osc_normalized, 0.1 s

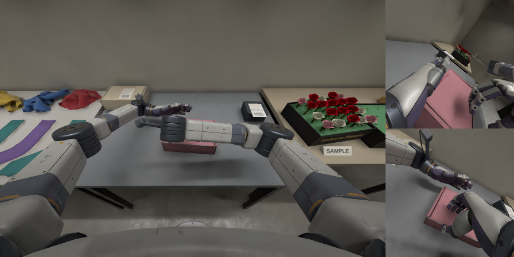R 483 93 125, 6 17 -98, 99 -10 4, 45, tips 15 17 124, 21 77 125, 4 77 125, -13 78 121, -28 79 109. L 584 74 116, -69 -68 -25, -68 72 -9, 30, tips 55 -104 74, 27 -143 97, 4 -153 102, -18 -145 98, -40 -123 85. Base. Head 0 50. Camera 127 0 593, 65 0 -76, 0 -100 0

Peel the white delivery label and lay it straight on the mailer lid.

[0.005, -0.070, 0.037, -0.013, -0.067, 0.003, 0.06, 0.000, 0.000, 0.000, 0.000, 0.000, 0.000, 0.000, 0.000, 0.000, 0.000, 0.000, 0.000, 0.000, 0.000, 0.000, 0.000, 0.000, 0.000, 0.000, 0.000, 0.000, 0.38, 0.000, 0.000, 0.000, 0.000, 0.000, 0.000, 0.000, 0.000, 0.000, 0.000, 0.000, 0.000, 0.000, 0.000, 0.000, 0.000, 0.000, 0.000, 0.000, 0.000]
